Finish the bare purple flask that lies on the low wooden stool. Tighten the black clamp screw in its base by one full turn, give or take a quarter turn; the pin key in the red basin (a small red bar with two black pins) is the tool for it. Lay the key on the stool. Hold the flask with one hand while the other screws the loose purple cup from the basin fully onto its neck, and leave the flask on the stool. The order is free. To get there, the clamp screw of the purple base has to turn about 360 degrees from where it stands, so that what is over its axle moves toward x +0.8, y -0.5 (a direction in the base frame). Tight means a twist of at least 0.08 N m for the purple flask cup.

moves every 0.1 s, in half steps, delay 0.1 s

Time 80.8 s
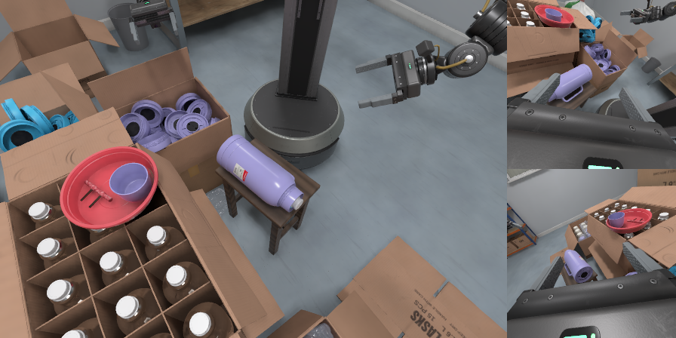C555 R422609449529525408404509472110e405544557 L562610392411543515511489599110e655539425

hold
R495506470504506500500 L502506492499494498500
R489516422511516503500 L507516477499488494500
R484522383517524504500 L510524468497482492500
R483526370518528503500 L512528462496478490500
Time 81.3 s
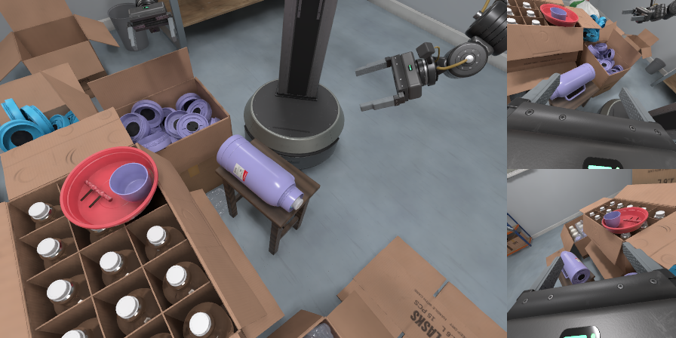C555 R420611440523529407403509478110e406547554 L562611389411545510506490599110e656540426

R484526371520530502500 L512528462496476490500
R484526371520530502500 L512526462496476490500
R483524374519530505500 L511526465497478492500
R482526372519530505500 L510526463497478492500
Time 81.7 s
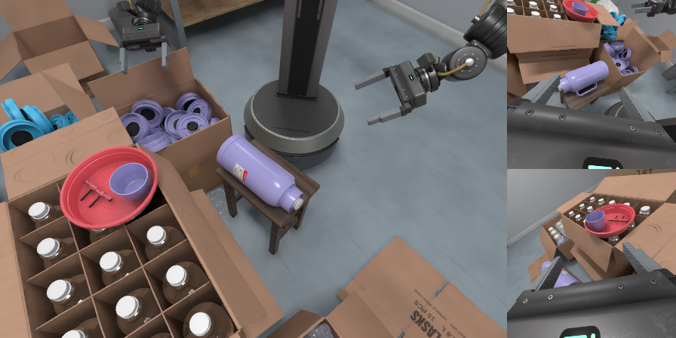C555 R417616415505540409400510499110e410559538 L565617382414550496490492599110e656542427

R482526372518530503500 L512526462497478492500
R483526374517530504500 L512526462495478492500
R484526376517532504500 L513526464495476492500
R484524376517532504500 L513526464496476493500
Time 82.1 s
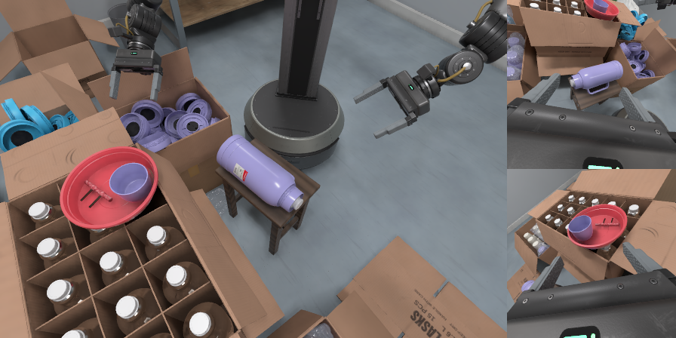C555 R413621393489549414402507516110e418569514 L566621376417554484478495597110e655545428

R483524374517532504500e579508347 L513526464496476493500
R481524375515532505500 L512524462496478493500
R488520404512524504500 L511520472497482495500
R494508449507514503500
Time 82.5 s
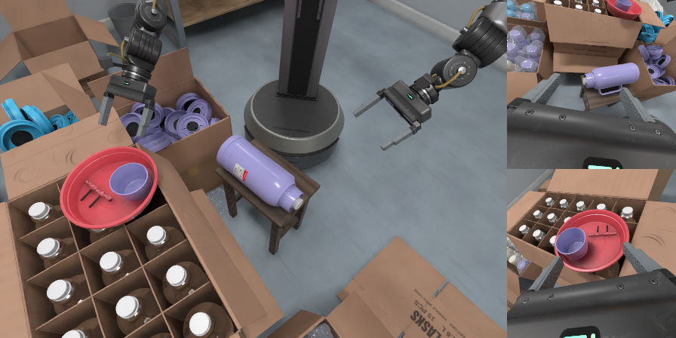C555 R409626366469557424408502539110e432571485 L569627368424557469461499592110e654548430

hold
hold
hold
hold
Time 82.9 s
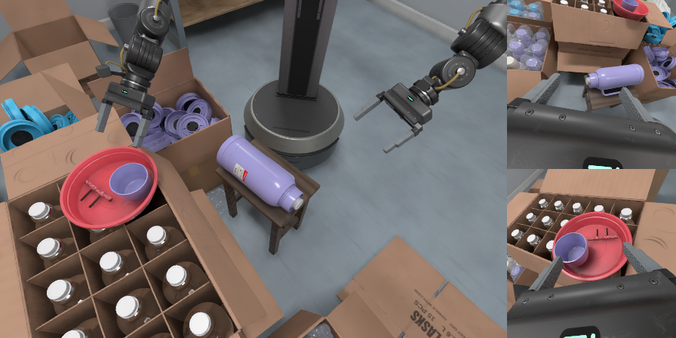C555 R409626363466558426409500542110e437569476 L569627367425557466459500591110e653549430

hold
R500502500
L500500500
R500500500
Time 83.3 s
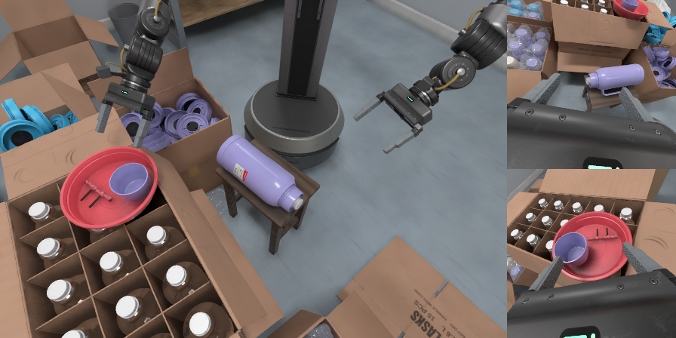C555 R409627362466559427409500542110e437569476 L569627367425557466459500591110e653549430

hold
hold
R500500500
hold
hold
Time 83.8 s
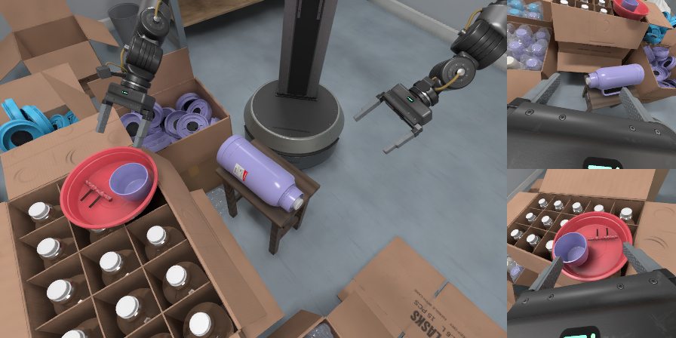C555 R409627362466559427409500542110e437569476 L569628367425557466459500591110e653549430

R500498500
Re498508504 Le503502498
L500498500
Re494516506 Le508506497
Re492516505 Le509506499
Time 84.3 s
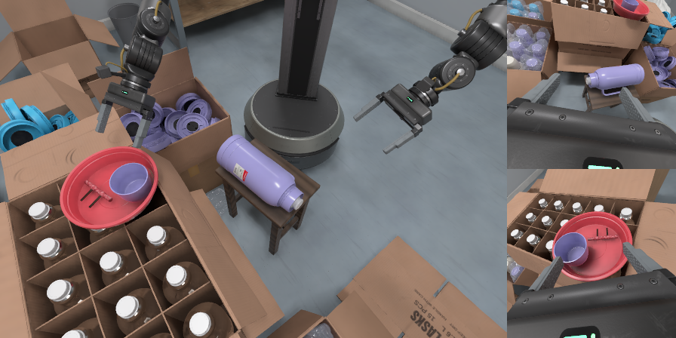C555 R409627362466559427409500542110e437570476 L569628367425558466459500591110e654549430

Re491520508 L500500500e511510498
Re490520506 Le511510498
Re490522506 Le511512498
Re488524507 Le513512499
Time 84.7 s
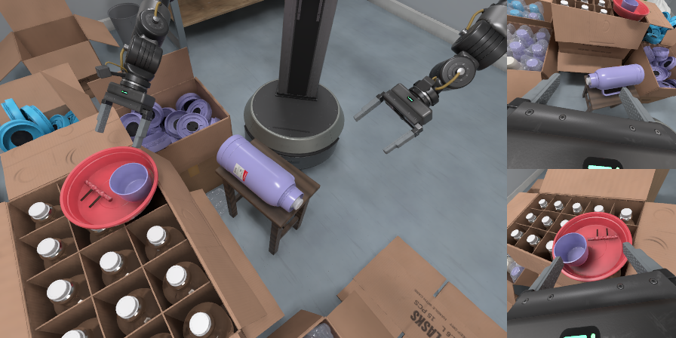C555 R409626362466558426409500542110e435573477 L569627367425557466459500591110e655551430

Re488526507 Le513512499
Re488528507 Le515514498
Re488530507 Le515514498
Re487532506 Le515516498
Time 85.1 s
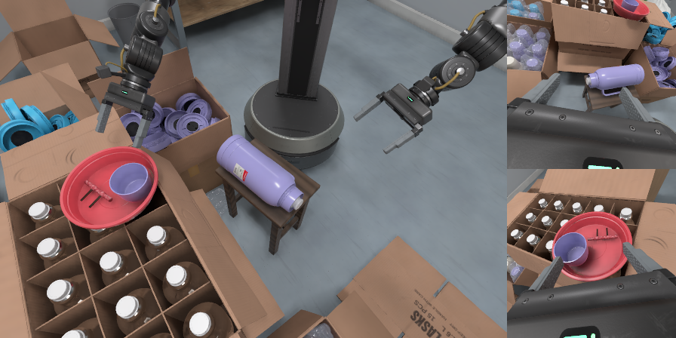C555 R409627362466559427409500542110e433578479 L569627367425557466459500591110e658553429

Re487534506 L500498500e515518498
Re487534506 Le515520498
R500498500e488536503 Le515520498
Re488536503 Le515520498
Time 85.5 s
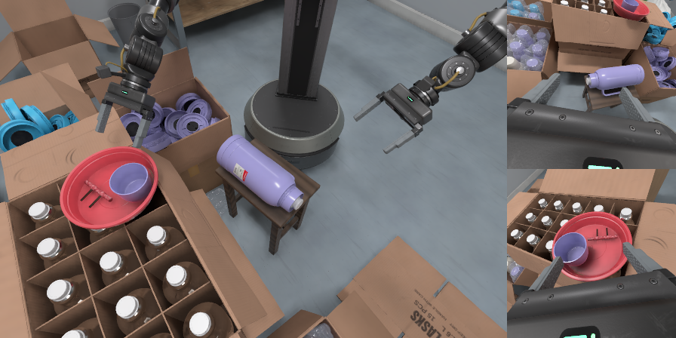C555 R409627362466559427409500542110e431585480 L569627366425557466459500591110e661557429

Re489538502 Le515522498
Re488538500 Le513522499
Re490538499 Le513522499
Re492538498 Le512522497
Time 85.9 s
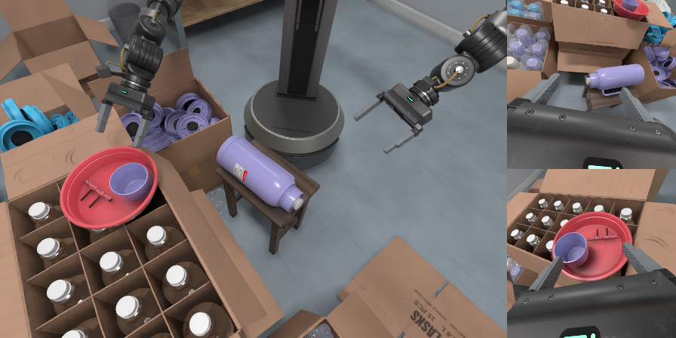C555 R409626362466559427409500542110e428592480 L569627367425557466459500591110e664561429

Re493538497 Le512522497
Re492538495 Le511522498
Re494538494 Le511524498
Re494538494 Le511522498
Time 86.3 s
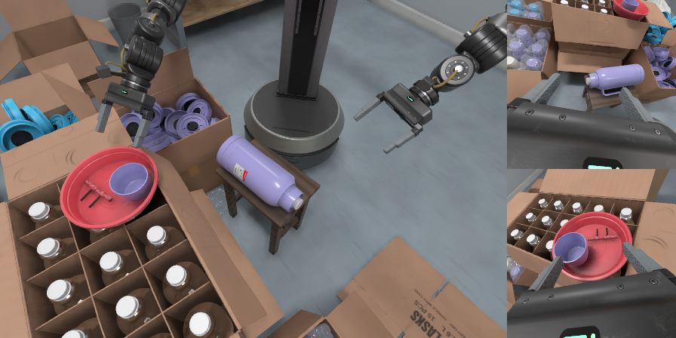C555 R409626362466559427409500542110e427599480 L569627367425558466459500591110e666565428

Re495538492 Le511522498
Re496538490 Le509524499
Re498538489 Le508524497
Re500538488 Le508522497
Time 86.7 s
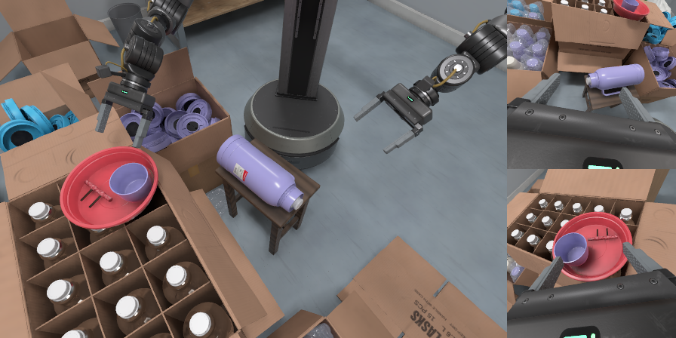C555 R409626362466559427409500542110e426607479 L569627367425558466459500591110e668570428

Re503540486 Le508524497
Re505540485 Le506524499
Re504538483 Le506524499
Re506536482 Le505524497
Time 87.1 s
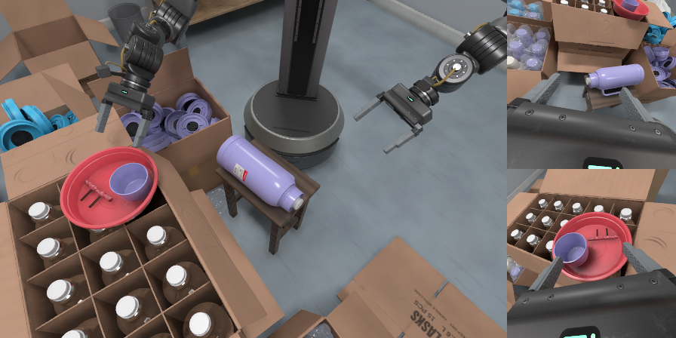C555 R409626362466558426409500542110e426614476 L569627367425558466459500591110e670574428

Re505536481 Le503524498
Re508536479 Le503522498
Re510536478 L500500500e503522498
Re511536476 Le503524498
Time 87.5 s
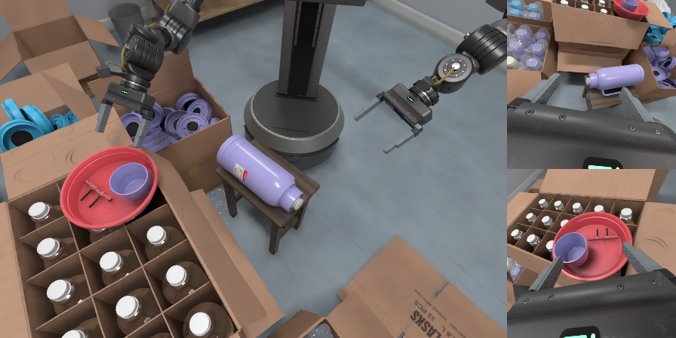C555 R409626362466558427409500542110e427621473 L569627367425557466459500591110e671579427

Re513536475 Le503524498
Re512534474 Le503524498
Re515534472 Le501524497
Re517534471 Le501524497
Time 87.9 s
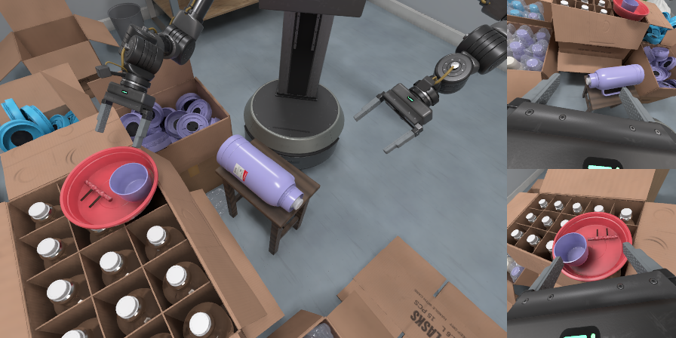C555 R409626362466558426409500542110e429628468 L569627367425557466459500591110e671583427

Re519532470 L500500500e501522497
Re519530470 Le501522497
Re517526471 Le501520497
R500502500e516522476 Le499518498
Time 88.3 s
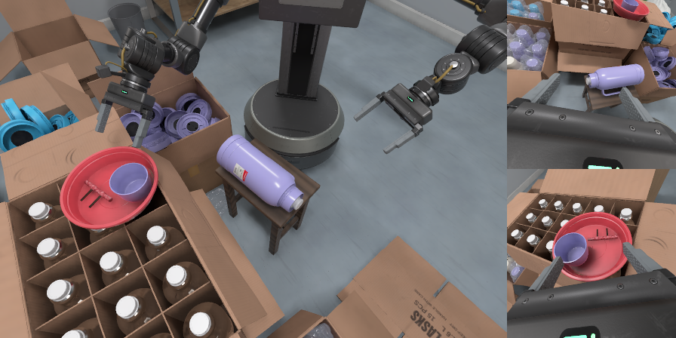C555 R409626362466558426409500542110e433635463 L569628367425558466459500591110e672588427

Re513518480 Le499516498
Re512514481 Le499514498
Re510512482 Le499514498
Re511512484 L500502500e499512498
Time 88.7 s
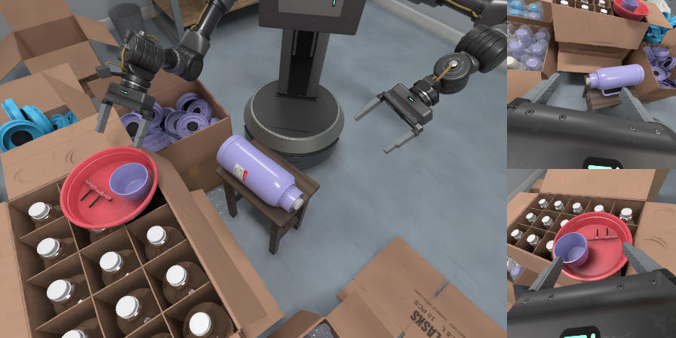C555 R409626362466558426409500542110e435638458 L569627367425557466459500591110e672591426

Re510510486 Le499510498
Re509508488 Le499510498
hold
R500502500e505506492 Le499506498
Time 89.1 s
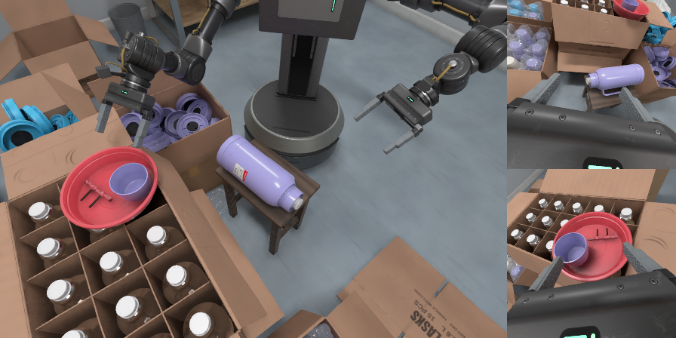C555 R409626362466558426409500542110e437640455 L569628367425557466459500591110e672593426

Re503506493
hold
hold
hold
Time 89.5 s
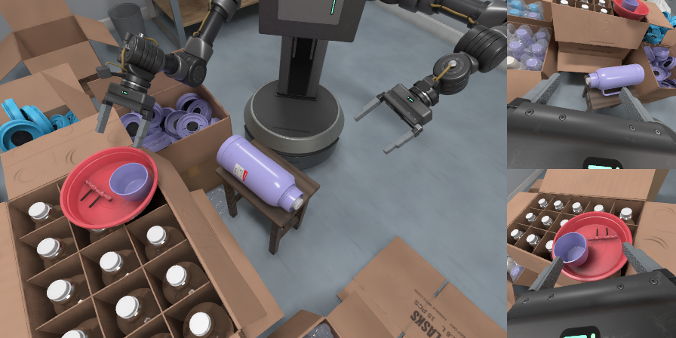C555 R409627362466558426409500542110e438641454 L569628367425558466459500591110e671594426

hold
hold
R478506480503502498460
R455512462507506496460
R437516452508508495460
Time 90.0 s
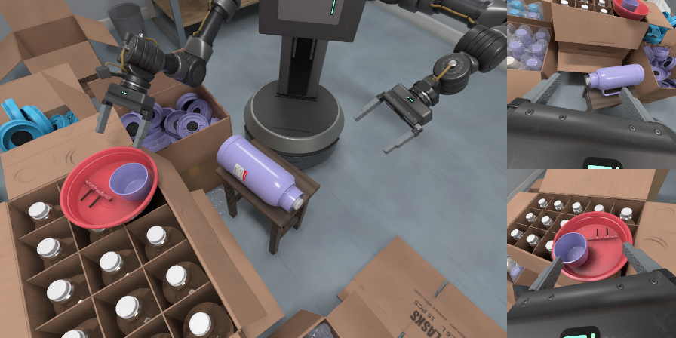C555 R408627361466559427409500542110e437640454 L569628367425557466459500591110e671594426

R437516452507508496460
R437514452507508496460
R437516452507508496460
R442524456507508496460
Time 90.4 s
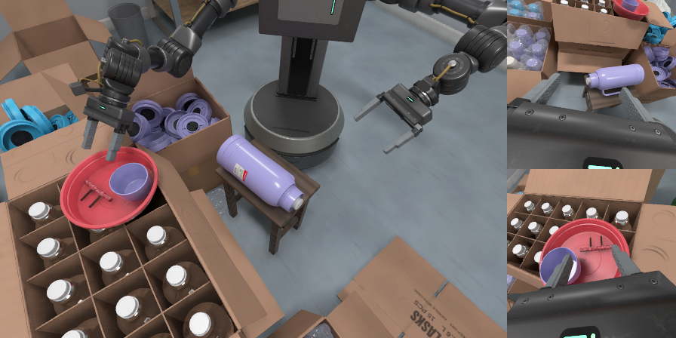C555 R396630352464564432412500547064e427628453 L569628367425557466459500591110e671594426

R451536462505508497467
R465554470
R479564478
R491548489
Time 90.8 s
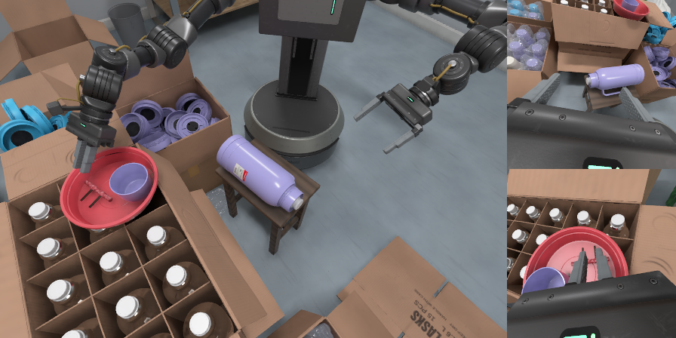C555 R386637344463568437414501551017e426617450 L569628367425557466459500591110e671594426

R497522495
hold
hold
hold
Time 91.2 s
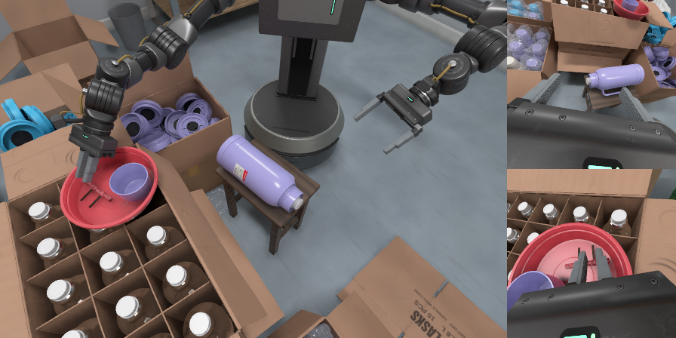C555 R385643343462567436414501551017e426618450 L569628367425557466459500591110e671594426

R497518492
R492534484501500502500
R490544480
R490540480
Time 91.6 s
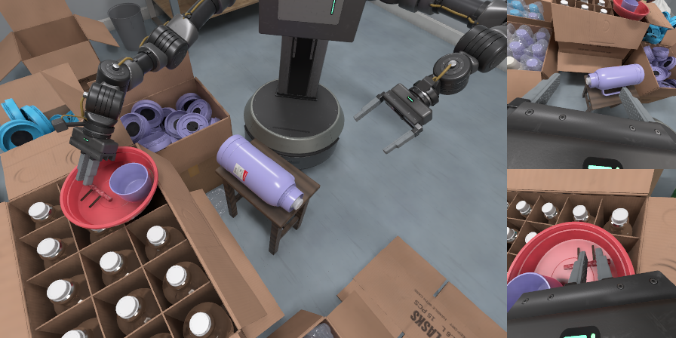C555 R385645342463568436414501551017e428617449 L569628367425557466459500591110e671594426

R489536483
R492530484
R495520492
hold
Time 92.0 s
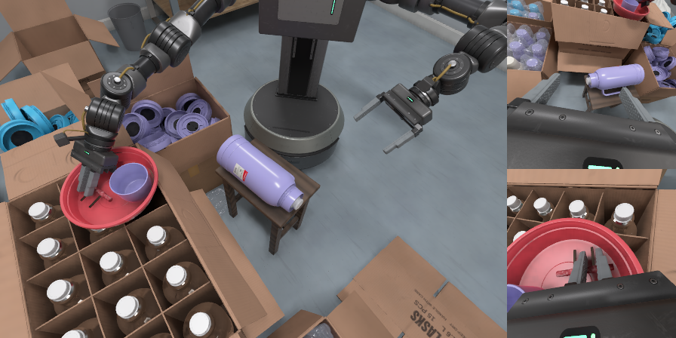C555 R382653338462568437414500551017e432611444 L569628367425558466459500591110e671594426

hold
hold
R498500501500500500483
hold
hold
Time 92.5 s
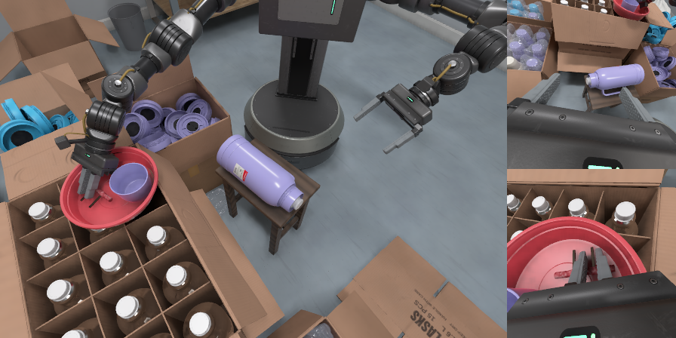C555 R382654337462567437414500551017e433610443 L569628367425557466459500591110e671594426

hold
hold
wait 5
R501498502
hold
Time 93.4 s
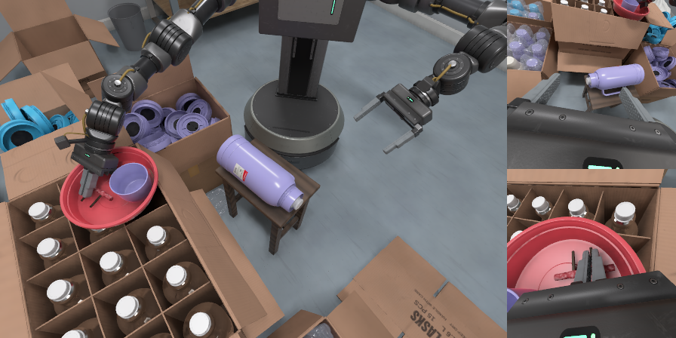C555 R382654337462567437414500551004e433610443 L569628367425558466459500591110e671594426

hold
hold
R506464510e480526517
R514432522
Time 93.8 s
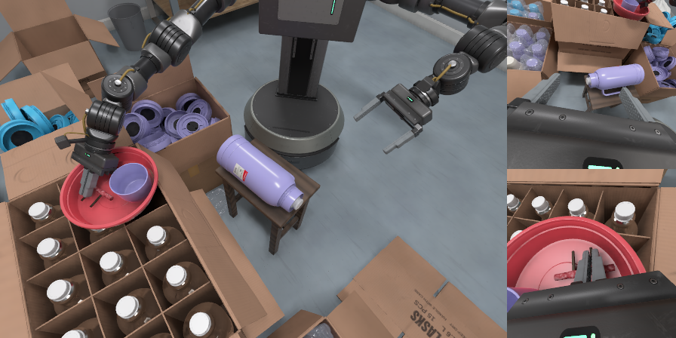C555 R382654338462568437414500551004e433611443 L569628367425558466459500591110e671594426

R518410533
R523412533499500498500 L498498501500500500460
R536422532497502492500 L496500500501502502460
R551440529494504487500 L493498500504504502460
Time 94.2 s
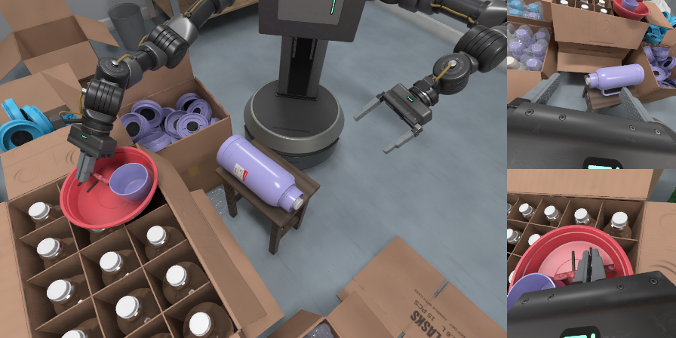C555 R386640343462567436414500551004e427617449 L569628367425558467459500591110e671594426

R572458528489508483500 L489496502508506505460
R590474527486510478500e544568499 L487494501509508506460
R607490525482512471500 L482496502510512508460
R621500524481512465500 L479494501511514510462
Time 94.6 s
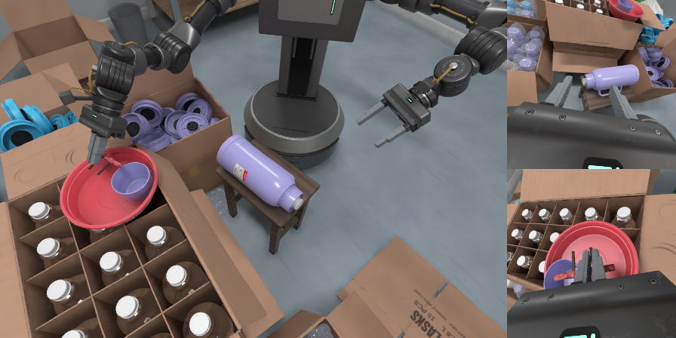C555 R398631348466566433417512555004e429625450 L567627367423557472462495592062e670594425

R625508523480514463500 L478494502514514510500
R626508525480514461500 L478492502514512510500
R629510526480514461500 L478492502514512510500
R629508526482514459500 L478492502514514510500
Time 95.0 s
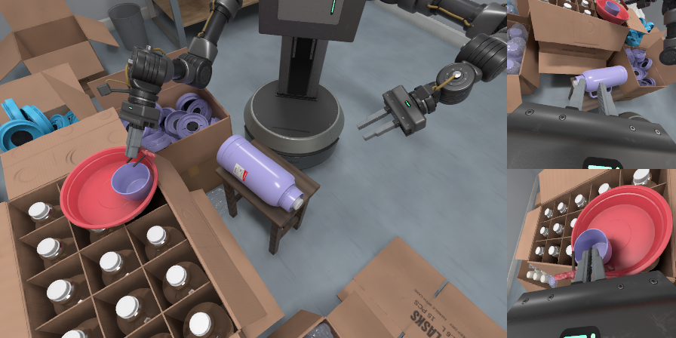C555 R421631353475563427428538558004e446641449 L563626367417553484471485595024e666595422

R629508526484514458500 L478494502514514510500
R629508526484512458500 L477494505512514509500
R632508526486510459500 L479492504512514509500
R632508526486510459500 L479490504514514508500
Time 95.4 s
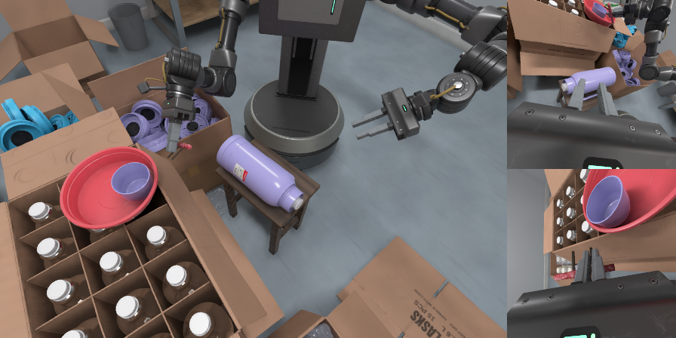C555 R446632357485559421447562557004e467652451 L559625368413549496482475595024e662596419

R631506525487510456500 L478492502515514509500
R629506526487510456500 L478492502515514509500
R627506527490510457500 L478492502512514509500
R627506527490508457500 L480492503512514509500
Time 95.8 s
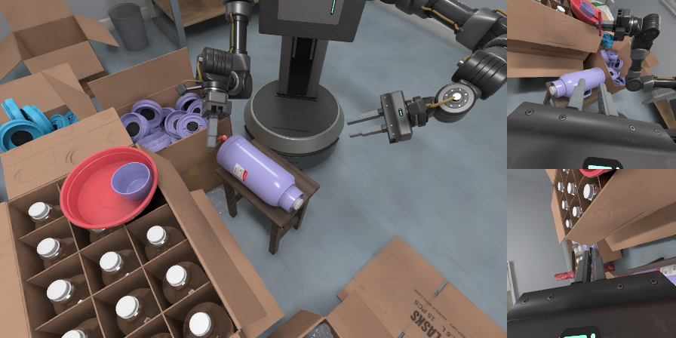C555 R468634361494555417468578554004e481660456 L555623368411544507491466594024e656596415

R627506527491508456500 L479492504514514508500
R626506525491506456500 L479492501514514508500
R629506526493506455500 L478490502514514508500
R627506527493506455500 L478492502514514508500
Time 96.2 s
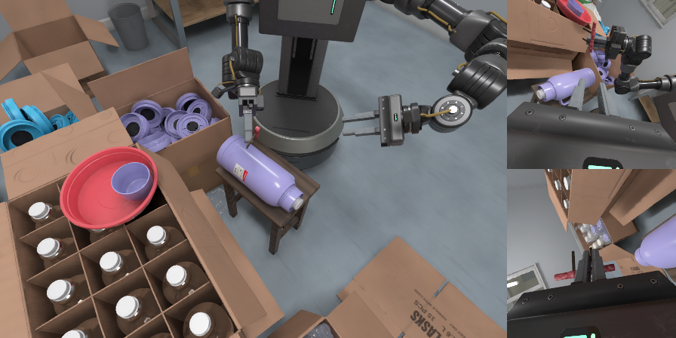C555 R495635367505549413498587549004e481666462 L551621369410537521503456590024e649596412

R630504527496504455500 L479492504514514508500
R629504526496504455500e445474475 L479492501513516506500
R632506526498502454500e457460461 L480492503513516506500
R620508527497502457500e459446450 L482490502511514507500
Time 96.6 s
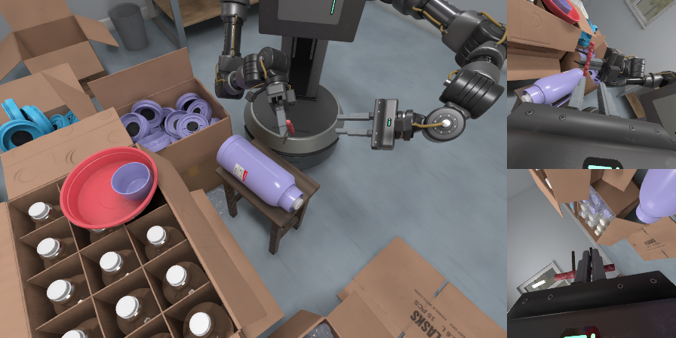C555 R520635372515543411526585545004e471664461 L547620369411530533514448584024e640594408

R577504518499500472500e481462465 L488494503508508505500
R534502509500500488500e503488489 L496496500504504502500
Re506502501
R500502500
